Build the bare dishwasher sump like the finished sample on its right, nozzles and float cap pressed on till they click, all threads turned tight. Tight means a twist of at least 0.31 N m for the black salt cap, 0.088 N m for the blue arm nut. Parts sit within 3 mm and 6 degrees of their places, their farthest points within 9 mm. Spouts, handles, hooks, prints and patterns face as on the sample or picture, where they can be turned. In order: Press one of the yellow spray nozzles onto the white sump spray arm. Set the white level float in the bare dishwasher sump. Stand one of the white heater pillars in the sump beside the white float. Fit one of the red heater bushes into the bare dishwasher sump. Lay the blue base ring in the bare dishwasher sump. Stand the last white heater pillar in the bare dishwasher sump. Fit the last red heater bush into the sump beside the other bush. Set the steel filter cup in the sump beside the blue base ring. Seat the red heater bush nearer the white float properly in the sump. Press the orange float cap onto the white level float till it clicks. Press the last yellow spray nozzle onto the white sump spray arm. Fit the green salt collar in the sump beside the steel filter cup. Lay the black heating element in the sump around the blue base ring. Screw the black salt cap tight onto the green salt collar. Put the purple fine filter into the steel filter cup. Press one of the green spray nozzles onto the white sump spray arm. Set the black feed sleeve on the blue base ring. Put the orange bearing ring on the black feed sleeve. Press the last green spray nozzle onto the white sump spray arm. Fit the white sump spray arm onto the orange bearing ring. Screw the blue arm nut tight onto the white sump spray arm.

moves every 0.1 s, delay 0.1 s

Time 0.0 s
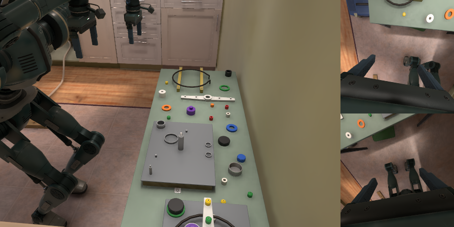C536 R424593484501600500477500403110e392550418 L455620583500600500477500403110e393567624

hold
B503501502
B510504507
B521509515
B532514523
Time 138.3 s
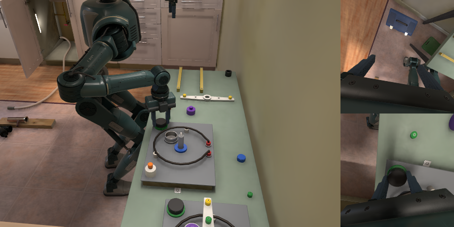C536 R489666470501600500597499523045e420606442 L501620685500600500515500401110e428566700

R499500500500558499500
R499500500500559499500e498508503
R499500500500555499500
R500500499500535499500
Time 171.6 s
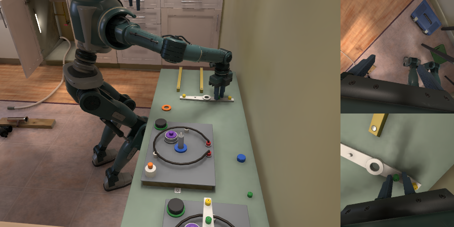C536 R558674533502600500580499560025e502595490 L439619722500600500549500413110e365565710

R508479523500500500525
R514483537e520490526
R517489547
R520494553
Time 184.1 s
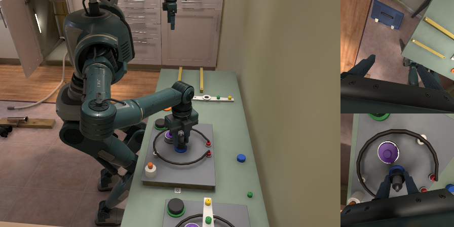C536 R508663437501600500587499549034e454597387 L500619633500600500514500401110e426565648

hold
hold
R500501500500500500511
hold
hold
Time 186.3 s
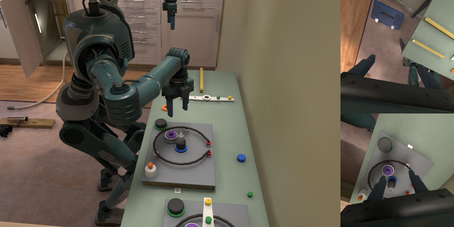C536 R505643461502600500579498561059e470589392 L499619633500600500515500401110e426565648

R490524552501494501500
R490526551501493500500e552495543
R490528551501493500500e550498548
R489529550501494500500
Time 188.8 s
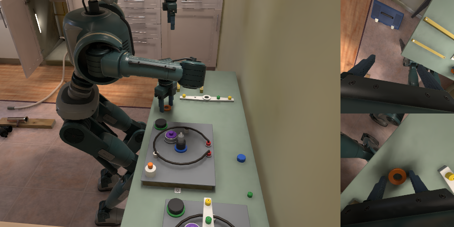C536 R495678515501600500560499580059e516598448 L500619633500600500514500401110e427564649

hold
hold
hold
hold
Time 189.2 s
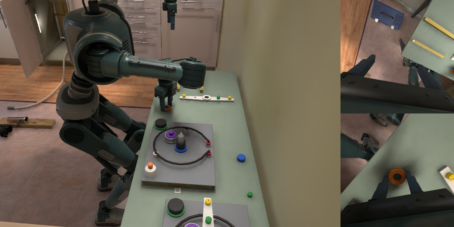C536 R495678515501600500560499580044e516598448 L500619633500600500514500401110e427564649

R500500500500500500492
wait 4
R501493496500501500500
R502484491500502500500
R505474480500502500500
R508468469500502500500
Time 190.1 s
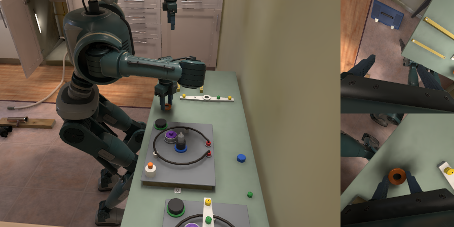C536 R495673512502600501561499579044e516596445 L500619633500600500514500401110e427564649

R510467460500502500500e481474450
R511470455500502501500
R511474452500502501500
R510477450499503500500
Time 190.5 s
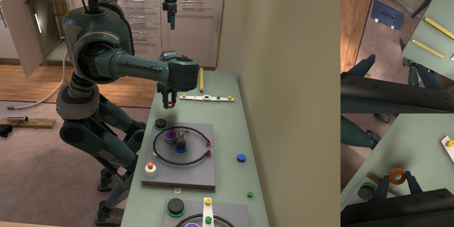C536 R499660495501600501563498578044e508586426 L500619633500600500514500401110e427564649

R510478449
R510480448499502500500
R510483447500502501500
R510485446500502500500
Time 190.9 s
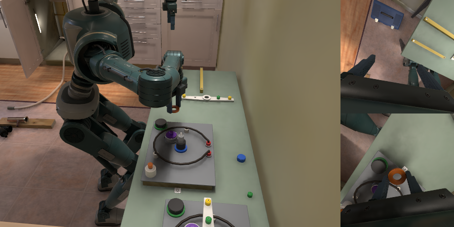C536 R503652474501600501565498576044e489585404 L500619633500600500515500401110e427564649

R509486446499503500500
R509488446
R508490446499502500500
R507493449500502500500
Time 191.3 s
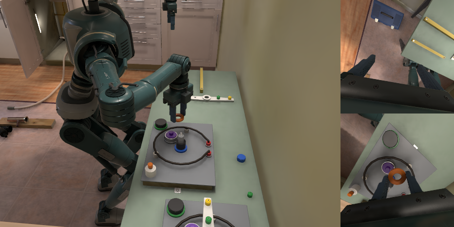C536 R506646452501600501568498574044e466590390 L500619633500600500515500401110e427564649

R505497461500503500500
R504500474e483508497
R502501487499501500500e493505499
Re499502501
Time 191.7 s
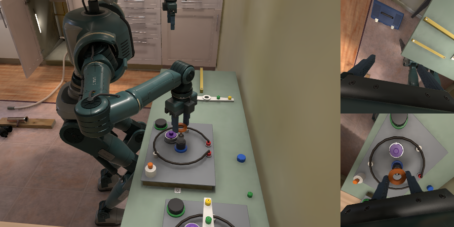C536 R508645437501600501570498571044e452594387 L499620633500600500515500401110e427564649

hold
hold
R501506501
R502511501
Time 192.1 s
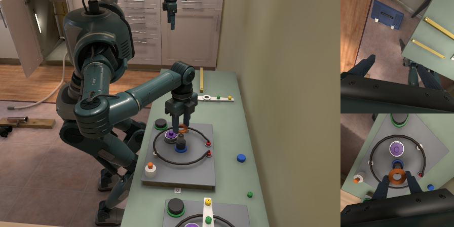C536 R508645437501600501570498571044e452595387 L500619633500600500514500401110e427564649

R502512501
R500511500
R500511500
R500513500
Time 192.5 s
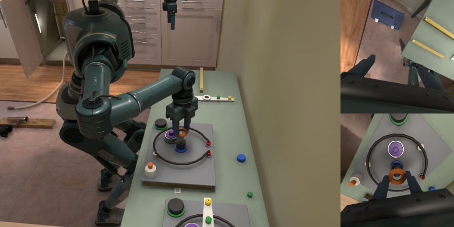C536 R509650437501600501570498571044e452595387 L500619633500600500514500401110e427564649

R500518500
R500523500
R500519500
R500510500
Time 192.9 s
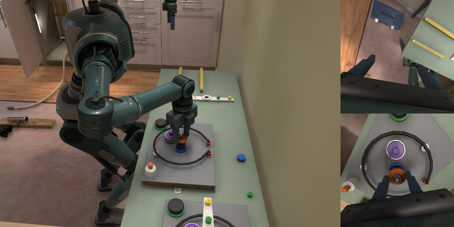C536 R509658437501600501570499571044e453595387 L500619633500600500514500401110e427564649

hold
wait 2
R500500500
hold
hold
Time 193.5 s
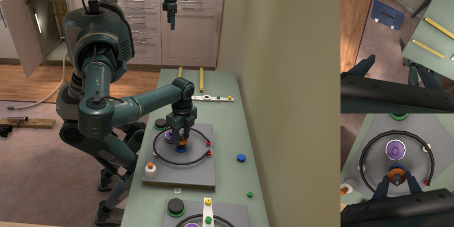C536 R509659437501600501570498571044e453595387 L499619633500600500515500401110e427564649

hold
R500500500500500500511
hold
hold
hold
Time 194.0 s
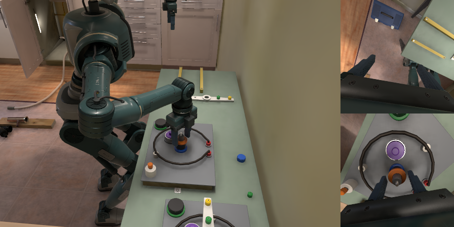C536 R509659437501600501570498571055e453595387 L500619633500600500515500401110e427564649

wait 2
R500492500
R501482499
R505471497500501500500
R511466492500502500475
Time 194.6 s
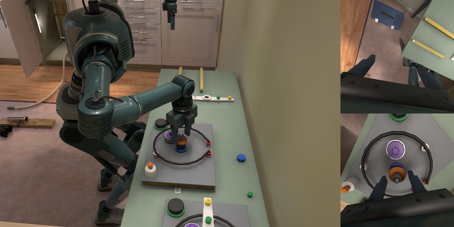C536 R509656437501600501570498571055e453595387 L500619633500600500514500401110e427564649

R523475482500502500500
R535489472500502500500
R541504466500503501500
R542513465499503500500
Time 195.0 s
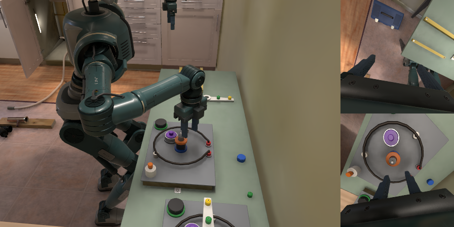C536 R517646430501600501572498569035e455594387 L499619633500600500514500401110e427564649

R542519465499502500500
R542521466499502500500
R541523467499502499500
R540525467499503499500e528497513
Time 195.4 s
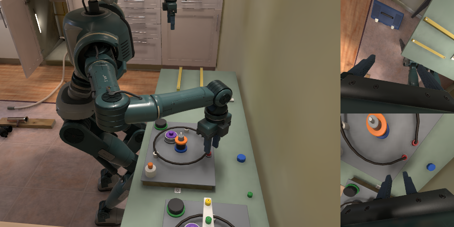C536 R535652415500600501575499567030e465592390 L499619633500600500514500401110e427564649

R540526467e533498515
R540526468499502499500e536501518
R538528469499503499500
R535527471500503499500
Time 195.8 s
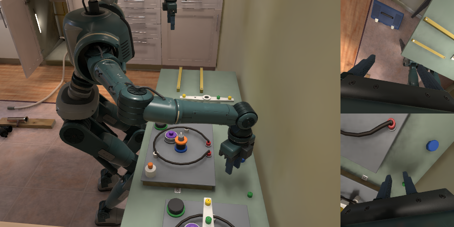C536 R551662402500600501577499564030e478592396 L500619633500600500515500401110e426564649

R528521477500502499500
R518514485499502499500
R509507493
hold
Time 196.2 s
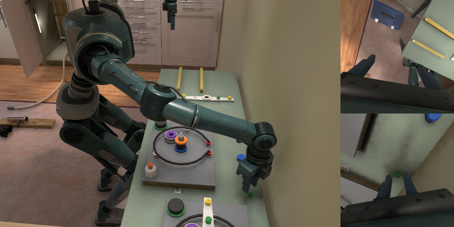C536 R563670392501600501579499561030e491597405 L500619633500600500514500401110e427564649

hold
hold
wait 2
R500501499
hold
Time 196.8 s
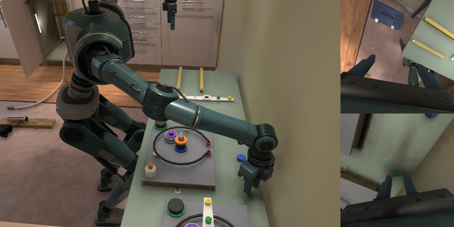C536 R564671392501600500579499561030e492597406 L500619633500600500515500401110e427564649

hold
hold
R500506499
R500511498
R500514498
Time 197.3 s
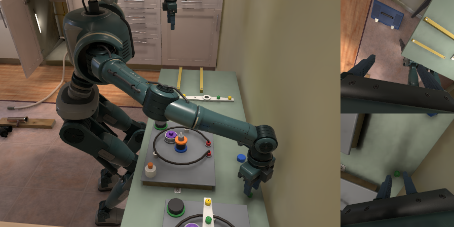C536 R564673391501600500579499561030e492597406 L499619633500600500515500401110e427564649

R501512500
R500509500
R500505500
R500502499
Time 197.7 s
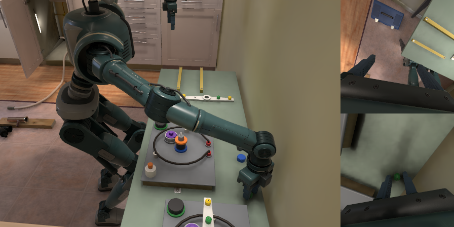C536 R564677391501600500579499561030e494600407 L500619633500600500514500401110e427564649

R500501500
hold
R500500500500500501470
hold
R500500500500500500500
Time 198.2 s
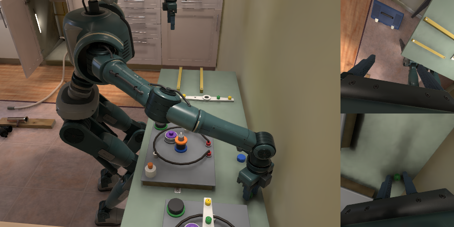C536 R564678391501600500579499561027e494600408 L500619633500600500514500401110e427564649

hold
hold
hold
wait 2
R500492502500499500500
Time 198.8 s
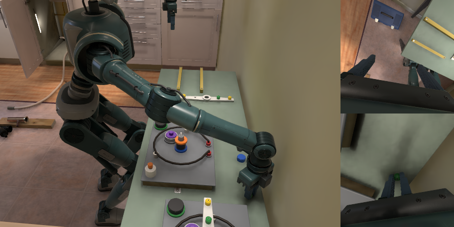C536 R564677391501600500579499561015e494600408 L500619633500600500515500401110e427564649

R498483508500497500500
R495476522500496500500
R491474537500496500500
R489477548500496500500
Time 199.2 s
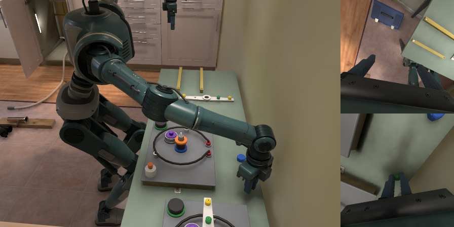C536 R563672395501600500577499563015e491597405 L500619633500600500515500401110e427564649

R487483553500496501500
R487490556501496501500
R487493557501496500500e500491501
R486496557501496500500e504494503
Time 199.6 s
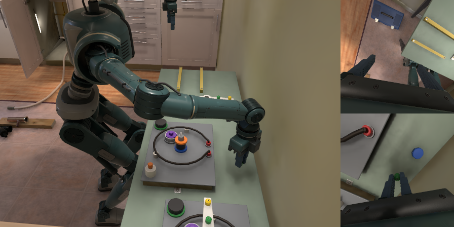C536 R558664416501600500574500568015e486592401 L500619633500600500515500401110e427564649

R486497557500495500500e509496507
R486499557500495501500e512496510
R487499557501496500500
R486500557501496500500
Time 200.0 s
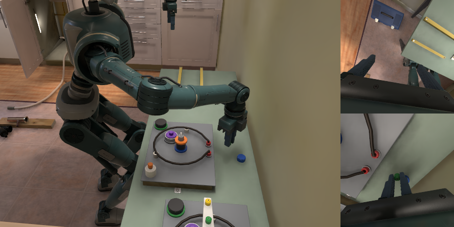C536 R552663440501600500569499572015e489590403 L500619633500600500515500401110e427564648

R486501557500496500500
R487502557500496501500
R486502557500496501500
R486503556501496500500
